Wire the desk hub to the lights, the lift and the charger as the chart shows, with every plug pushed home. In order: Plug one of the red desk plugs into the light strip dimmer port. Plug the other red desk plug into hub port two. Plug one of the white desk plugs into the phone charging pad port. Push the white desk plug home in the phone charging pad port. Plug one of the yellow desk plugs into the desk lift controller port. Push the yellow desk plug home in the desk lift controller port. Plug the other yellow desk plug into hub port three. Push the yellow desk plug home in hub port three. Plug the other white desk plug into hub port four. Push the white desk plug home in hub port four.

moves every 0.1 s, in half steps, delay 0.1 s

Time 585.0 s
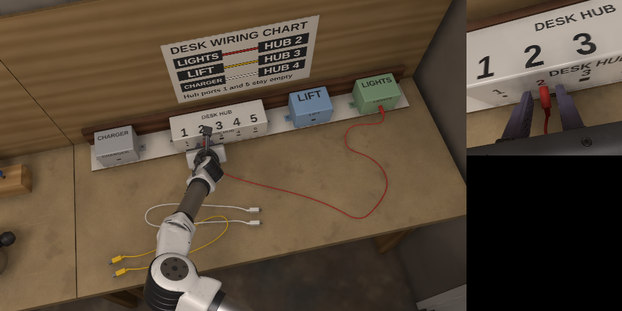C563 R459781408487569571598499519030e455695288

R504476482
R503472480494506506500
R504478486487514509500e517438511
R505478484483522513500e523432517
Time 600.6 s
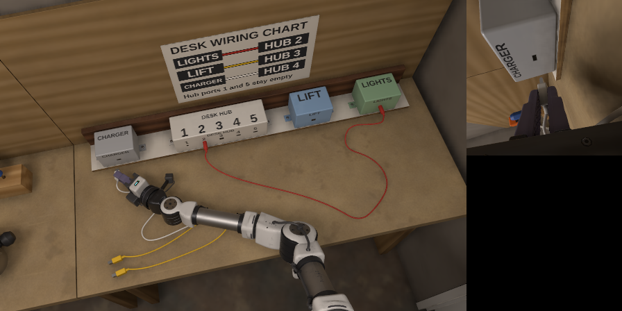C563 R390778385420516557513599491011e522756323

R503500540501502498500
R504498543
R503498525
R503498511
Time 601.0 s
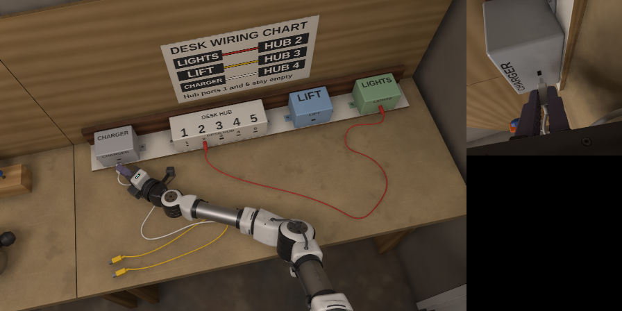C563 R391777391420516558514599491011e520755323

hold
R501500503
hold
hold
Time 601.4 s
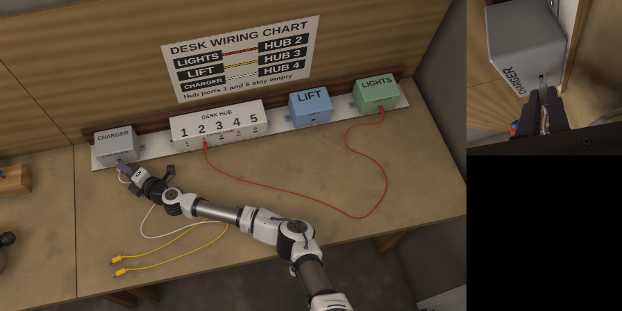C563 R391777392420516558514599491011e520754324

hold
R501500484
R502498471e513518491
R506496461e517528485
R506494464e518530483
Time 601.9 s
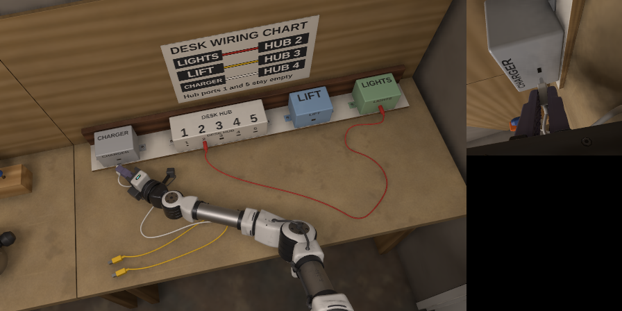C563 R392777389420516558514599491011e521755323

R503494476e510518487
Re503508495
hold
hold
